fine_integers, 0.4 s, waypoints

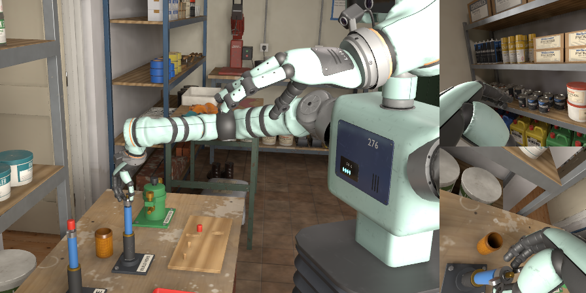R 504 -435 205, -10 20 -97, 42 -88 -23, 30, tips 12 18 104, 20 60 105, 5 61 105. L 466 306 610, 53 -52 -68, -83 -47 -29, 81, tips 13 10 103, 18 -89 104, 3 -89 105. Base. Camera 676 786 719, -32 -90 -29, -94 33 3
50411,-43463,20513,-28443,-6483,828,2963,1233,1807,10400,2041,5990,10521,516,6068,10538,46552,30574,60983,22846,-15273,11849,8060,1268,1026,10333,1784,-8897,10428,343,-8946,10526,0,0,0

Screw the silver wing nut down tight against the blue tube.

50415,-43271,22084,-26973,-11388,1286,2757,1333,2007,10400,2039,5995,10519,571,5974,10521,46544,30594,60986,22840,-15272,11845,8060,1267,1024,10334,1784,-8896,10429,343,-8945,10527,-6,-3,1
